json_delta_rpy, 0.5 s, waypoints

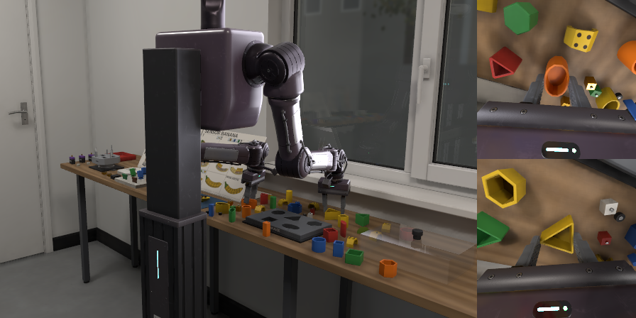R 570 -135 35, 17 4 -98, -28 96 -1, 54. L 470 190 37, -2 18 -98, -99 -17 -1, 40. Base. Camera -961 -956 556, 75 63 -19, 65 -76 1

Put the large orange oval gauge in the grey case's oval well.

{"right": {"position": {"x": -0.3, "y": 0.2, "z": 19.8}, "grip": 0.40}, "left": {"position": {"x": -0.6, "y": -2.9, "z": 36.2}, "rotation": {"roll": 0.0, "pitch": 0.0, "yaw": -15.0}, "grip": 0.00}}
